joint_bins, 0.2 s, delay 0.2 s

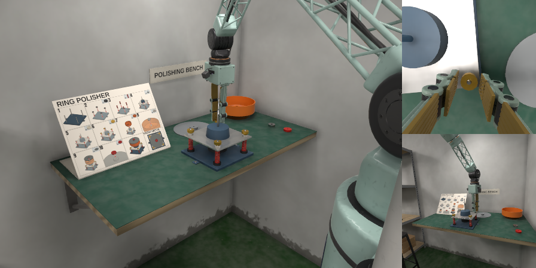R joints 23 56 81 0 43 -100, 871 -360 126, 0 0 -100, 97 -23 0, 39. Torso joints 227. Base. Camera -85 608 625, 68 -62 -39, -67 -74 1

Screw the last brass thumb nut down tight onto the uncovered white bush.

128 128 128 128 128 77 57 128 128 128 128
